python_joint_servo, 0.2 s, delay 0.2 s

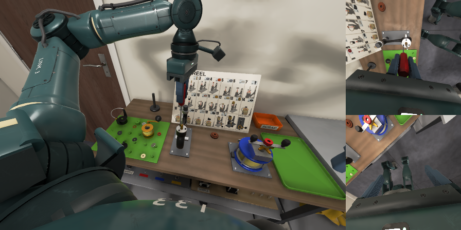R joints 131 45 -94 119 -52 98 -105, 317 -154 317, 0 0 -100, 0 -100 0, 110. L joints 127 54 -103 112 117 -98 -22, 383 230 277, -1 0 -100, -98 -18 1, 23. Torso joints 332. Base. Head 37 40. Camera 97 51 482, 61 46 -64, 60 -80 0
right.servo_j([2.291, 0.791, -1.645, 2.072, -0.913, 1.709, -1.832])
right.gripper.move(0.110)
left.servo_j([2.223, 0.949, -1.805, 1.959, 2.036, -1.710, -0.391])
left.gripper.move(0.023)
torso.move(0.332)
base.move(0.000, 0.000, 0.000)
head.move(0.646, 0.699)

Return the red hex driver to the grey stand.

left.servo_j([2.240, 0.940, -1.789, 1.946, 2.050, -1.735, -0.383])
left.gripper.move(0.000)
head.move(0.643, 0.700)
